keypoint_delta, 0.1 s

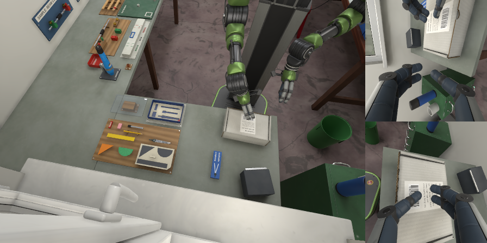R 321 851 476, 43 76 -48, -17 -45 -87, 17, tips 0 -17 146, 12 16 146, -12 17 147. L 470 795 529, -21 56 -80, 14 83 54, 16, tips 0 17 146, 12 -16 146, -12 -16 147. Base. Camera 974, -2 89 46, 100 3 0

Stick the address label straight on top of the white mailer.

R492488507506512522494486474t500483500i500517500m500516500 L500500500504523515496477485t500517500i500483500m500483499 B500500500
